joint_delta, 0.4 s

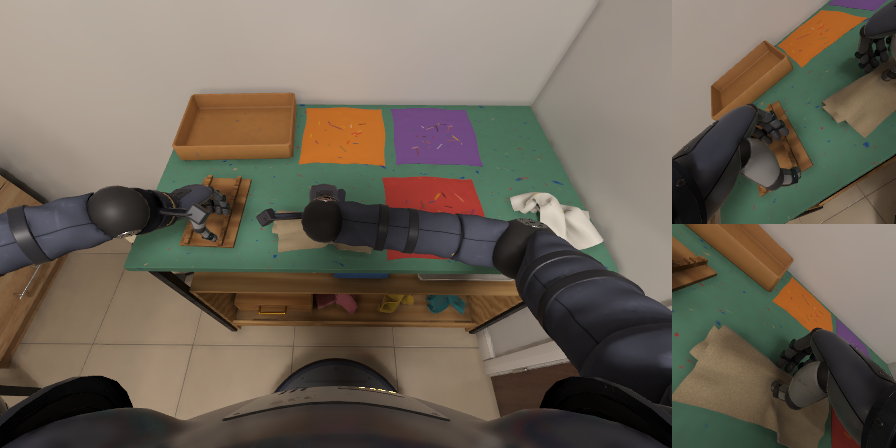R joints 51 14 -84 100 9 -87 83, 502 37 823, 12 0 -99, 99 1 12, 20, tips 15 28 123, 21 63 124, 4 63 124, -13 59 121, -28 61 109. L joints 58 74 -85 126 36 -47 65, 452 255 872, 0 -12 -99, -99 13 -1, 50, tips 15 -14 125, 21 -79 126, 4 -79 125, -12 -80 122, -28 -82 109. Torso joints 707. Base. Head 0 58. Camera 119 0 1403, 53 0 -85, 0 -100 0

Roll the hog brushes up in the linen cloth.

R499501496504486499505501t500499501i500499501m500498500r500498500l500497500 L500500500500500500500499t500500500m500500500r500501500l500501500 B500500500 E501500
